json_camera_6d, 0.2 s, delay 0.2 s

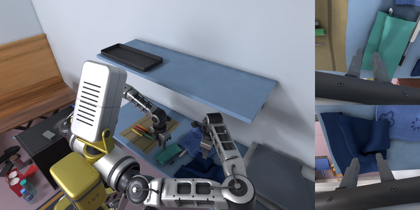R 230 224 885, 3 78 63, 51 -55 66, 35. L 24 223 1042, 9 81 58, 65 39 -65, 21. Base. Camera 873, -3 -78 -63
{"right": {"position": [0.230, 0.224, 0.885], "rotation": [-0.857, -0.304, 0.416, 0.514, -0.552, 0.657], "gripper": 0.035}, "left": {"position": [0.024, 0.223, 1.042], "rotation": [0.751, -0.435, 0.496, 0.655, 0.393, -0.646], "gripper": 0.021}, "base": [0.000, 0.000, 0.000]}

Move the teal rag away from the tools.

{"right": {"position": [0.230, 0.224, 0.886], "rotation": [-0.857, -0.304, 0.416, 0.514, -0.551, 0.657], "gripper": 0.035}, "left": {"position": [0.026, 0.242, 1.055], "rotation": [0.745, -0.439, 0.501, 0.661, 0.389, -0.642], "gripper": 0.024}, "base": [0.000, 0.000, 0.000]}
